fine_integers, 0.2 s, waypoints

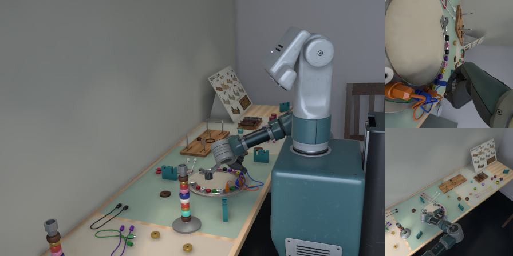R 337 -595 46, -56 -47 -68, 63 -77 1, 0, tips 18 40 106, 20 49 107, 6 45 63, -10 43 56, -22 42 51. Base. Camera -5 764 699, 36 -88 -32, -93 -36 -6
33690,-59503,4588,24972,8852,-10822,0,1767,3991,10575,1951,4941,10703,634,4475,6276,-975,4287,5585,-2210,4197,5088,0,0,0

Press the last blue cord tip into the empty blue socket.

33595,-59461,4066,24964,8900,-10908,0,2162,6388,8784,2503,2785,8795,630,4403,6337,-984,4309,5576,-2150,4110,5142,0,-5,-1
